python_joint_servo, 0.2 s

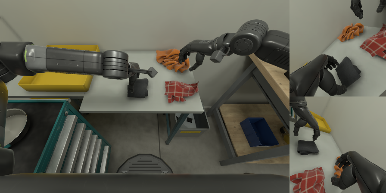R joints 92 62 -89 113 82 -45 12, 486 -182 162, 13 11 -99, 73 66 17, 39, tips 15 20 124, 21 74 125, 4 73 125, -12 74 122, -27 76 109. L joints 93 32 -99 120 49 -76 86, 437 47 98, 2 0 -100, -98 18 -2, 68, tips 15 -6 124, 21 -89 126, 4 -89 125, -12 -88 122, -28 -90 109. Torso joints 328. Base. Head 0 55. Camera 73 -1 528, 56 0 -83, 0 -100 0
right.servo_j([1.598, 1.088, -1.554, 1.970, 1.424, -0.785, 0.216])
right.gripper.move(0.039)
right.move_thumb(0.015, 0.020, 0.124)
right.move_index(0.021, 0.074, 0.125)
right.move_middle(0.004, 0.073, 0.125)
right.move_ring(-0.012, 0.074, 0.122)
right.move_little(-0.027, 0.076, 0.109)
left.servo_j([1.620, 0.558, -1.733, 2.098, 0.852, -1.334, 1.492])
left.gripper.move(0.068)
left.move_thumb(0.015, -0.006, 0.124)
left.move_index(0.021, -0.089, 0.126)
left.move_middle(0.004, -0.089, 0.125)
left.move_ring(-0.012, -0.088, 0.122)
left.move_little(-0.028, -0.090, 0.109)
torso.move(0.328)
base.move(0.000, 0.000, 0.000)
head.move(0.001, 0.960)

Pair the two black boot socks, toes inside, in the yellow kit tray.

right.servo_j([1.600, 1.088, -1.553, 1.970, 1.425, -0.787, 0.216])
right.move_thumb(0.015, 0.019, 0.124)
right.move_index(0.021, 0.073, 0.126)
right.move_ring(-0.013, 0.073, 0.121)
left.servo_j([1.609, 0.535, -1.760, 2.109, 0.833, -1.339, 1.535])
left.gripper.move(0.079)
left.move_thumb(0.015, 0.000, 0.124)
left.move_index(0.021, -0.094, 0.125)
left.move_middle(0.004, -0.094, 0.125)
left.move_ring(-0.012, -0.094, 0.122)
left.move_little(-0.028, -0.096, 0.107)
torso.move(0.327)
